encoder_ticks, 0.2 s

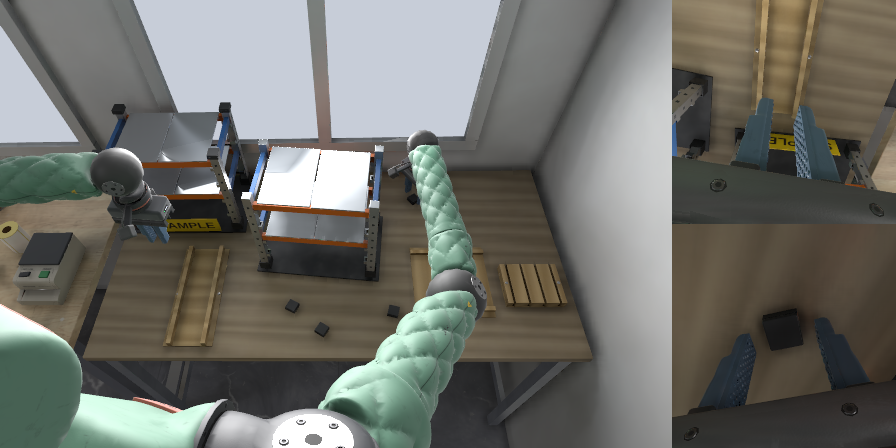R joints 49 26 -39 51 44 -86 60, 968 -398 30, 0 0 -100, 77 64 0, 50. L joints 78 56 -88 133 -101 89 -103, 557 192 313, 0 0 -100, 1 100 0, 19. Torso joints 911. Base. Camera 51 -285 1107, 58 9 -81, 11 -99 -3
2602,2339,1609,2626,2546,1067,2730,50,2935,2686,1050,3563,902,3057,873,19,911,0,0,2048

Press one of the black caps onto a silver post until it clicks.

2598,2334,1609,2614,2542,1081,2726,50,2935,2686,1050,3564,902,3057,874,19,911,0,0,2048
